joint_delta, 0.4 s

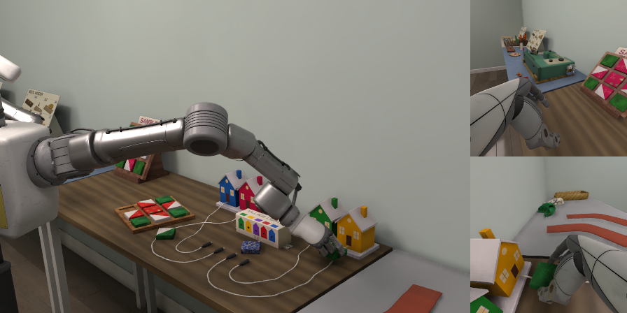R joints 77 102 -120 85 -132 47 -15, 439 -828 45, 55 -28 -79, -49 -87 -3, 33, tips 13 17 134, 16 84 135, 7 48 68, -11 46 61. L joints 101 78 -111 138 -142 74 -13, 535 283 141, 51 -35 -79, -53 -85 3, 38, tips 13 -14 134, 16 -88 135, 7 -47 80, -11 -43 71. Torso joints 660. Base. Camera -885 -1223 745, 85 44 -29, 45 -89 -5

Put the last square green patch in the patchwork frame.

R574556565599534679460485t500514498i501485498m500500500r500501500 L500500500499500499499500t501500500i500501500m500500500r500500499 B500500500
